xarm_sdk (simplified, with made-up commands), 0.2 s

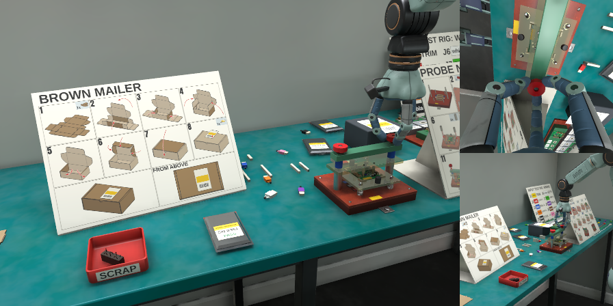R 380 -62 129, 0 0 -100, 95 -30 0, 23, tips 0 -19 147, 17 9 147, -17 11 147. Base. Camera -232 486 424, 89 -24 -39, -28 -96 -5
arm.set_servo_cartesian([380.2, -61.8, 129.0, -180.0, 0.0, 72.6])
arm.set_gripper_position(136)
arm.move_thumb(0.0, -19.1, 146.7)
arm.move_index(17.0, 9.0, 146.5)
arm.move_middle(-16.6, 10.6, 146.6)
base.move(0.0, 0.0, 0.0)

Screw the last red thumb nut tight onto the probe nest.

arm.set_servo_cartesian([380.1, -61.8, 129.1, -180.0, 0.0, 43.8])
arm.set_gripper_position(48)
arm.move_thumb(0.0, -5.4, 140.7)
arm.move_index(-0.8, 1.4, 137.5)
arm.move_middle(-0.6, -1.4, 136.6)
